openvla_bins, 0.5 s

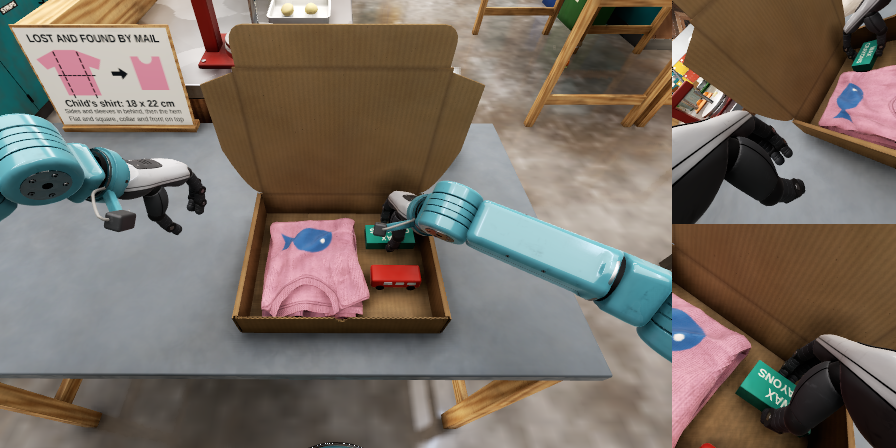R 104 20 661, -18 61 77, -1 -79 62, 40, tips 14 17 124, 21 72 125, 4 73 125. L -243 -12 536, 0 62 79, -42 71 -56, 32, tips 15 -24 125, 21 -70 126, 4 -70 125. Base. Head 0 52. Camera 559, 0 -62 -79

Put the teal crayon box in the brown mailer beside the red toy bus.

128 132 133 128 128 128 68 128 128 128 128 128 128 128 128 128 128 128 128 128 128 128 85 128 128 128 128 128 128 128 128 128 128 128 128 128 128
